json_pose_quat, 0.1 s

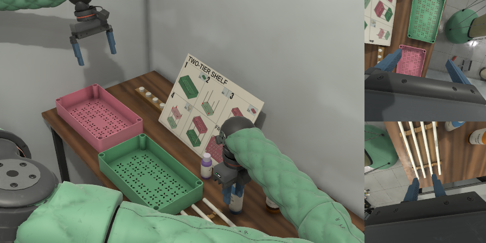R 644 -161 964, 0 0 -100, 100 -3 0, 32. L 619 457 1127, 0 -30 -95, -100 0 0, 110. Base. Camera -27 -769 1879, 51 62 -60, 78 -63 0
{"right": {"position": [0.644, -0.161, 0.964], "rotation": [0.003, 0.718, 0.696, 0.000], "gripper": 0.032}, "left": {"position": [0.619, 0.457, 1.127], "rotation": [0.107, 0.700, -0.698, 0.108], "gripper": 0.110}, "base": [0.000, 0.000, 0.000]}

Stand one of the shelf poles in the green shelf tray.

{"right": {"position": [0.660, -0.148, 0.938], "rotation": [0.019, 0.717, 0.696, 0.017]}}
